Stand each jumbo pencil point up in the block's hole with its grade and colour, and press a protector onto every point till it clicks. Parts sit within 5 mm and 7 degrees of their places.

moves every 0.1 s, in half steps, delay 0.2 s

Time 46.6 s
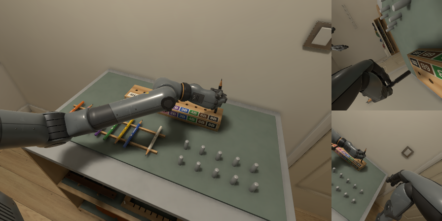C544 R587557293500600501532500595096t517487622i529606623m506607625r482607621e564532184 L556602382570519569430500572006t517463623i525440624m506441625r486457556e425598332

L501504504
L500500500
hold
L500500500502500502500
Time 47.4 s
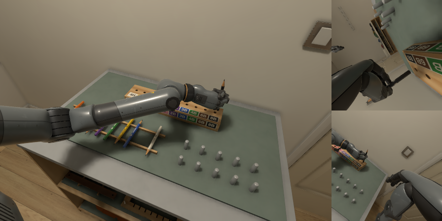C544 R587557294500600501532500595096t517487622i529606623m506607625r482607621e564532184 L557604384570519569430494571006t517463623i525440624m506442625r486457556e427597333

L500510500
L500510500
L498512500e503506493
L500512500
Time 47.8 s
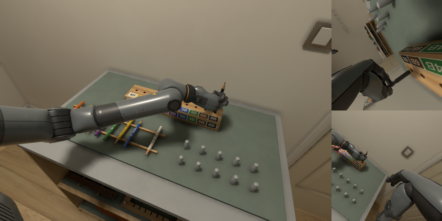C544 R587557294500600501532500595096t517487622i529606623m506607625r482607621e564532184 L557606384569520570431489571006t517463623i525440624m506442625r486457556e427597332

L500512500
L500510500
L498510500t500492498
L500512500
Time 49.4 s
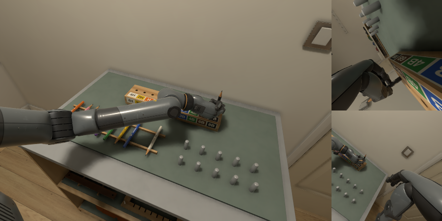C544 R587557293500600501532500595096t517487622i529606623m506607625r482607621e564532184 L557616384569520570431490571006t517463624i525440624m506442624r486457556e427598332

Lt500495498i500503499m500503499
L497500496t500499500i500501500m500501500
L493498493t500501500i500499500m500499500
L486496488498500500500t500502500i500498500m500498500
L471492482496498501500t500502500i500498500m500497500
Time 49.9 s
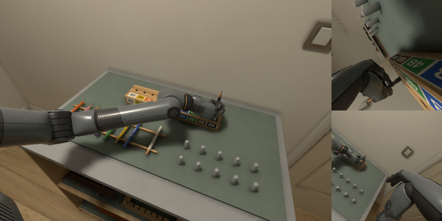C544 R587557294500600501532500595096t517487622i529606623m506607625r482607621e564532184 L556616383569520570431489571008t517465624i525439625m506441625r486457556e426599331

L454492477490498504500t500503500i500497500m500497500
L431490474481496507500t500506500i500495500m500495500r500502504
L411490477471492509500i500497500r500501505e435526470
L395490486461490512500i500499500r500501505e429518474
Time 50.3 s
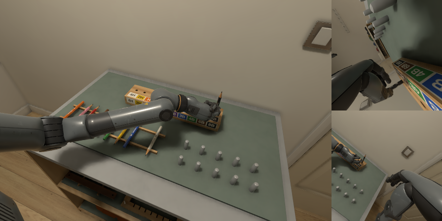C544 R587557293500600501532500595096t517487622i529606623m506607625r482607621e564532184 L546615379567528569430493571014t517468624i525436624m506437625r486457557e417603327

L387490491454490515500r500501506
L386492493450488516500r500501505
L386494493450488518500r500501504
L384494494450490518500
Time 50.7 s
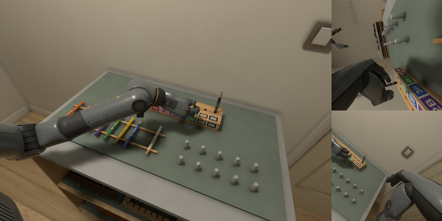C544 R587557293500600501531500595096t517487622i529606623m506607625r482607621e564532184 L522614376557555561424508564020t517471624i525435624m506435625r487459564e401605323

L384494496452490516500r500500501e432482490
L384498496456490515500r500500501e434484482
L384504494462492514500e434482478
L384510494467494511500
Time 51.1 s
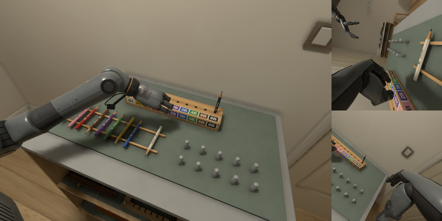C544 R587557294500600501531500595096t517487622i529606623m506607625r482607621e564532184 L496614374545579541417520553020t517471624i525435624m506435625r487459566e385601320

L384514496473494510500
L384516494477494508500
L384518494477494508500
L384518494477496508500
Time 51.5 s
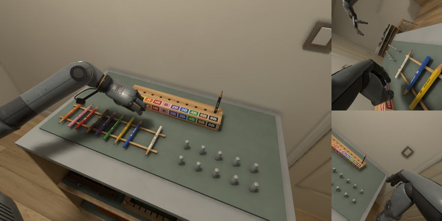C544 R587557294500600501532500595096t517487622i529606623m506607625r482607621e564532184 L470617372537589526413524544020t517471624i525435624m506435625r487460567e371597312

L386518495479496507500
L396516496481496507500
L411514498483496507500
L437510498488498504500
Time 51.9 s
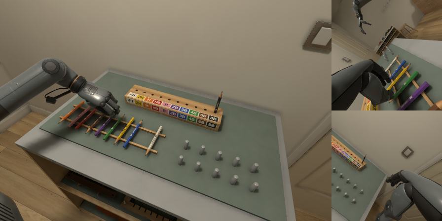C544 R587557293500600501532500595096t517487622i529606623m506607625r482607621e564532184 L445621370532594513411525537020t517471624i525435624m506435625r487460567e361593303

L462508500492498503500
L482504499
L494500501498500500500
hold
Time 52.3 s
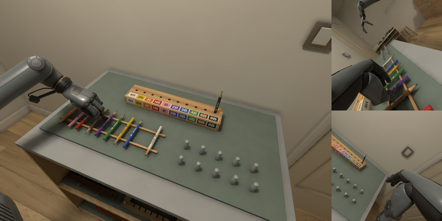C544 R587557293500600501532500595096t517487622i529606623m506607625r482607621e564532184 L436622369530595508409526534020t517471624i525435624m506435625r487460567e358591300

hold
L498508500
L492518503
L489528506
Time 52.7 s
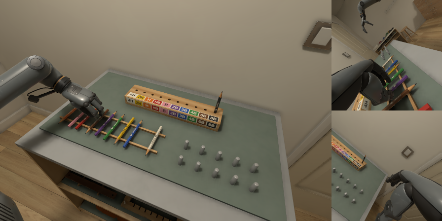C544 R587557293500600501532500595096t517487622i529606623m506607625r482607621e564532184 L435624369530595507410526534020t517471624i525435624m506435625r487460567e358592300

L487534506
L490534504
L496530503
L500522500
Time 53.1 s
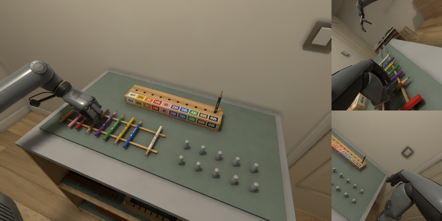C544 R587557294500600501532500595096t517487622i529606623m506607625r482607621e564532184 L433630370530595507410526534020t517471624i525435624m506435625r487460567e359593300

L500514500
hold
hold
hold
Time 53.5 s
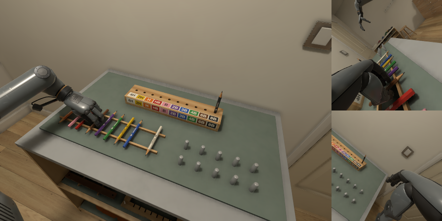C544 R587557293500600501532500595096t517487622i529606623m506607625r482607621e564532184 L433633371530595507410526534020t517471624i525435624m506435625r487460567e360594299

hold
Lt500497500i500502500m500503500
Lt500495500i500504500m500506500
Lt500495500i500504500
Lt500495500i500504500m500506500
Lt500496500i500504500m500506500
Lt500495500i500505500m500506500
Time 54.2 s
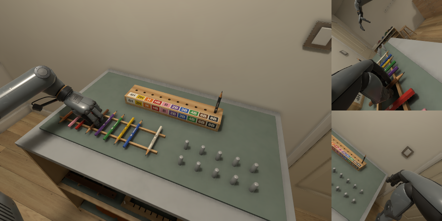C544 R587557293500600501532500595096t517487622i529606623m506607625r482607621e564532184 L433633370530595507410526534011t517467624i525439624m506440625r487460567e360593299

Lt500501500i500503500m500500499
Lt500495498i500501499m500503498
Lt501491496i500502498m500504497r500500497
Lt501487496i500503499m500506498
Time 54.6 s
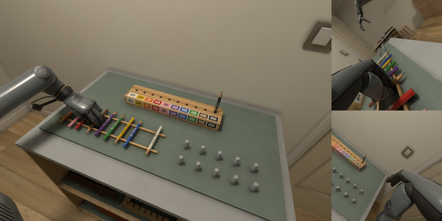C544 R587557293500600501532499595096t517487622i529606623m506607625r482607621e564532184 L433633370530595507410526534008t517467624i525441625m506442625r487460567e360593299

Lt501489497i500505499r500500497
L500492500r500500497
L504484499498500500500t501492498i500506498m500507497r500500497
L517474503491496497500r500500497
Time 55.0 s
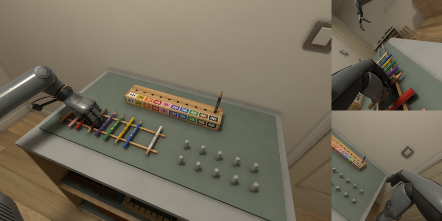C544 R587557293500600501532500595096t517487622i529606623m506607625r482607621e564532184 L433633370530595507410526534006t517463623i525440625m506442625r487460564e360593299

L534464509485490494500
L561458515475482494500t501490497m500506497r500500497
L584454519464478489500
L599454523457474486500
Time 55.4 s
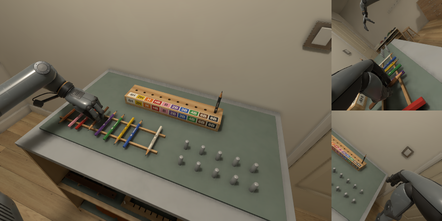C544 R587557293500600501532499595096t517487622i529606623m506607625r482607621e564532184 L438626372532595501409531527006t517464623i525441625m506443625r487460560e362594304

L609456526453470487500r500499498
L613456525453468485500
L613456525453468485500
L611460525451468485500m500505497r500498499
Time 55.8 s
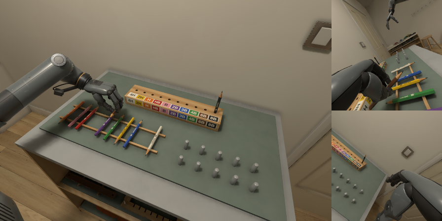C544 R587557294500600501532500595096t517487622i529606623m506607625r482607621e564532184 L461616376543588478410543496005t517464623i525441625m506443625r487459557e374597315

L613464525451468485500
L615470523451468485500
L617476522451466485500
L617484522451466483500
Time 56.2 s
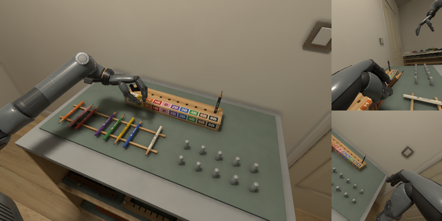C544 R587557293500600501532500595096t517487622i529606623m506607625r482607621e564532184 L487607381559570460420544459006t517464623i525441625m506443625r486457556e387601323

L619488522451466483500
L619492522449464486500
L619492522449464486500
L616494518453466485500
